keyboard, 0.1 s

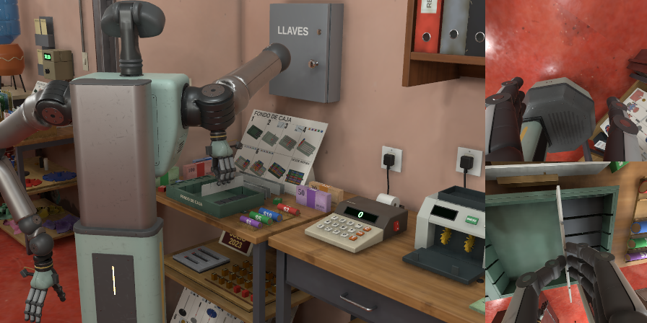R -75 625 2031, 8 99 -12, 64 -14 -75, 0, tips 0 -7 144, 23 7 146, 0 7 146, -23 8 146. L -669 1010 1803, 0 100 0, 39 0 92, 126, tips 0 76 145, 23 -74 147, 0 -74 147, -23 -74 147. Base. Camera 1518, 0 26 96, 100 0 0

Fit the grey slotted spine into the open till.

R> f2
